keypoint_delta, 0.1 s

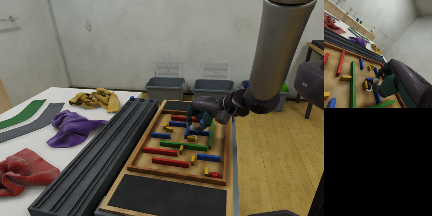R 79 371 593, -28 92 28, -65 -40 65, 7, tips 15 30 124, 16 61 125, 7 44 66, -10 42 59, -22 41 54. Base. Camera 481, -3 45 89, 100 6 0

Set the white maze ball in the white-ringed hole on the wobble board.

R501515498494496505504501496t501506499i501495499m500500501r500500500l500500500 B500500500
